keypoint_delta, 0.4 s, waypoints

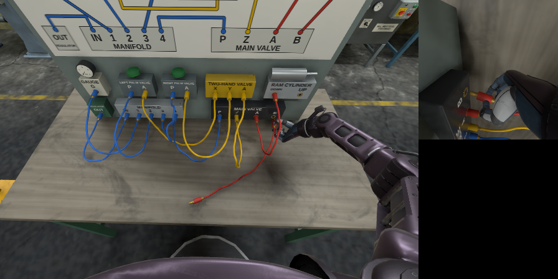R 248 576 456, -79 16 59, 8 98 -16, 4, tips 14 26 91, 16 47 92, 6 37 53, -9 36 47, -18 35 43. Base. Head 2 56. Camera 1444, 0 83 56, 100 0 0

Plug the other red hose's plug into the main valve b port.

R498500513501504500500496501t504525483i506475479m500500500r500500500l500500500 B500500500
